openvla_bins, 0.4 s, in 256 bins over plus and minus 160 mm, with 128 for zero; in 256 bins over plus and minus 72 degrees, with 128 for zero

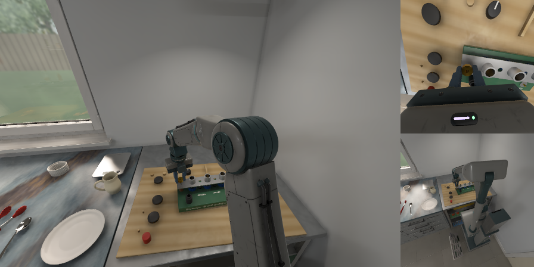R -93 212 698, -1 88 48, 91 -19 37, 25. Base. Camera 1538, 0 -88 -48

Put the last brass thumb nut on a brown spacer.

129 132 132 128 128 128 35 128 128 128
